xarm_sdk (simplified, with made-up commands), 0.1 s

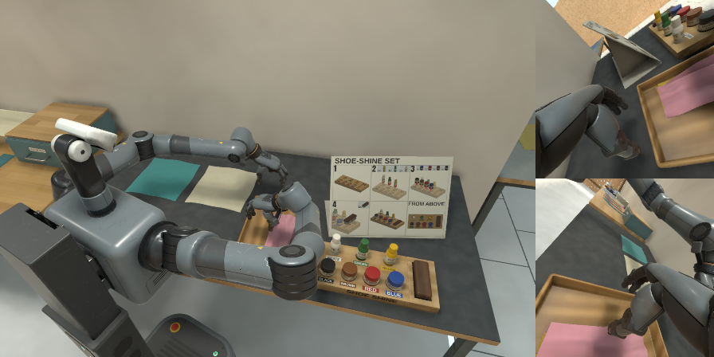R 412 -227 122, 2 12 -99, 14 98 12, 69, tips 17 4 124, 27 89 125, 6 89 124, -13 41 67. L 613 -153 116, -1 0 -100, -52 85 0, 67, tips 17 -5 124, 27 -88 125, 6 -89 125, -13 -40 67. Base. Camera -230 -667 994, 64 40 -66, 51 -86 -3
right.set_servo_cartesian([412.3, -227.4, 121.7, 173.1, 0.2, 171.9])
right.set_gripper_position(612)
right.move_thumb(17.2, 3.7, 123.9)
right.move_index(27.4, 89.1, 124.9)
right.move_middle(5.6, 89.3, 124.4)
right.move_ring(-13.1, 40.7, 66.7)
left.set_servo_cartesian([612.6, -152.7, 116.1, -180.0, -0.5, -148.7])
left.set_gripper_position(593)
left.move_thumb(16.7, -5.1, 123.8)
left.move_index(27.3, -88.3, 124.8)
left.move_middle(5.6, -88.9, 124.9)
left.move_ring(-13.1, -40.4, 67.0)
base.move(0.0, 0.0, 0.0)

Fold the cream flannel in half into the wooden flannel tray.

right.set_servo_cartesian([419.1, -210.8, 121.5, 173.3, 0.3, 173.4])
right.set_gripper_position(617)
right.move_thumb(17.0, 3.7, 123.9)
right.move_index(27.4, 89.3, 124.5)
right.move_middle(5.6, 89.2, 124.4)
right.move_ring(-13.2, 40.6, 66.8)
left.set_servo_cartesian([617.1, -138.7, 115.9, -180.0, -0.5, -149.7])
left.set_gripper_position(599)
left.move_thumb(16.7, -4.7, 123.8)
left.move_index(27.3, -88.5, 124.8)
left.move_middle(5.6, -89.1, 124.9)
left.move_ring(-13.1, -40.4, 67.1)
